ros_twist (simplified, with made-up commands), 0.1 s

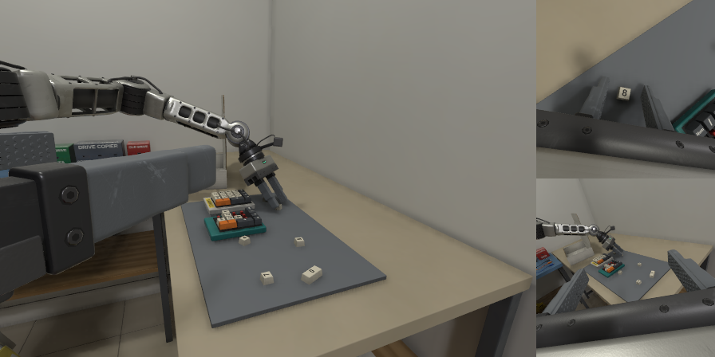R 374 -127 265, 44 89 -7, 90 -45 0, 110. L 553 404 32, 50 -32 -80, -53 -85 0, 45. Camera 449 -287 299, 10 95 -28, 99 -10 2

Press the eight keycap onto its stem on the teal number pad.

right_twist: {linear: {x: 0.000, y: 0.000, z: 0.000}, angular: {x: 0.00, y: 0.00, z: 0.00}}
right_gripper: {position: 0.110}
left_twist: {linear: {x: 0.000, y: 0.000, z: 0.000}, angular: {x: 0.00, y: 0.00, z: 0.00}}
left_gripper: {position: 0.013}
